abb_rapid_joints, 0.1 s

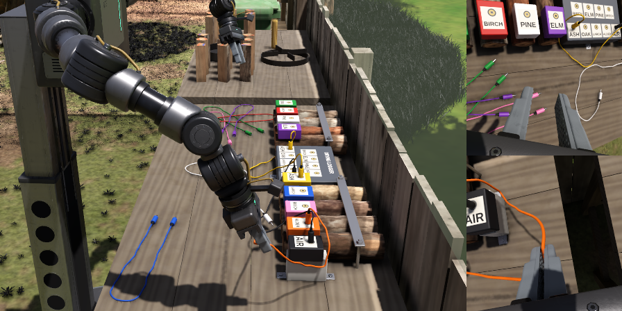R joints 92 65 -124 68 -34 15 -81, 586 -612 1029, 42 11 -90, 7 -99 -9, 3. L joints 83 79 -85 116 -58 6 -68, 475 403 1146, 34 -41 -85, -32 -90 31, 27. Torso joints 917. Base. Camera 589 -1634 1701, -6 91 -42, 100 7 0
T_ROB_R: MoveAbsJ [91.6,64.7,-123.5,67.8,-33.6,14.8,-80.7], vmax, fine, tool0;
T_ROB_R: g_MoveTo 2.7;
T_ROB_L: MoveAbsJ [83.3,79.5,-85.0,116.0,-58.1,5.9,-67.7], vmax, fine, tool0;
T_ROB_L: g_MoveTo 27.3;
Set_torso [917.2];
Set_base [0.0,0.0,0.0];

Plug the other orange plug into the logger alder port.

T_ROB_R: MoveAbsJ [89.6,60.6,-124.0,58.2,-30.6,19.8,-85.5], vmax, fine, tool0;
T_ROB_R: g_MoveTo 0.0;
T_ROB_L: MoveAbsJ [83.3,79.4,-85.0,115.9,-58.1,5.9,-67.7], vmax, fine, tool0;
Set_base [-0.2,0.0,0.0];
